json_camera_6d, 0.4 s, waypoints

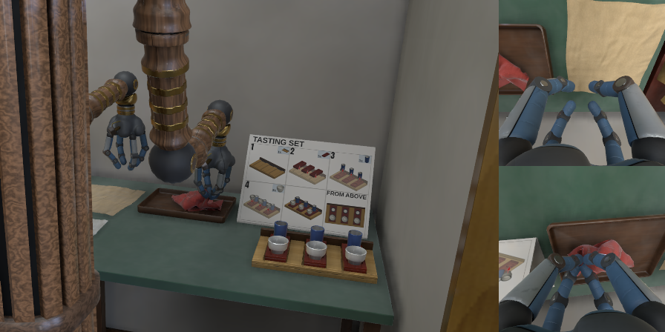R -128 92 1572, -13 91 39, -51 -40 77, 0, tips 0 -9 179, 13 3 179, -4 10 178, -14 -1 180. L -433 -11 1666, -6 94 32, -82 14 -56, 43, tips 0 32 178, 32 0 178, 0 -31 179, -32 0 178. Base. Camera 617, 6 -96 -28
{"right": {"position": [-0.128, 0.092, 1.572], "rotation": [-0.852, 0.095, -0.515, -0.507, -0.396, 0.766], "gripper": 0.000, "thumb": [0.000, -0.009, 0.179], "index": [0.013, 0.003, 0.179], "middle": [-0.004, 0.010, 0.178], "ring": [-0.014, -0.001, 0.180]}, "left": {"position": [-0.433, -0.011, 1.666], "rotation": [0.574, 0.301, -0.762, -0.817, 0.137, -0.561], "gripper": 0.043, "thumb": [0.000, 0.032, 0.178], "index": [0.032, 0.000, 0.178], "middle": [0.000, -0.031, 0.179], "ring": [-0.032, 0.000, 0.178]}, "base": [0.000, 0.000, 0.000]}

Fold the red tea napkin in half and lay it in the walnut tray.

{"right": {"position": [-0.135, 0.102, 1.554], "rotation": [-0.883, 0.069, -0.463, -0.438, -0.476, 0.763], "gripper": 0.000, "thumb": [0.000, 0.019, 0.159], "index": [-0.026, 0.000, 0.148], "middle": [0.000, -0.027, 0.148], "ring": [0.030, 0.000, 0.147]}, "left": {"position": [-0.391, -0.007, 1.665], "rotation": [0.458, 0.298, -0.838, -0.887, 0.093, -0.452], "gripper": 0.036, "thumb": [0.000, 0.032, 0.179], "index": [0.032, 0.000, 0.179], "middle": [0.000, -0.032, 0.179], "ring": [-0.032, 0.000, 0.180]}, "base": [0.000, 0.000, 0.001]}
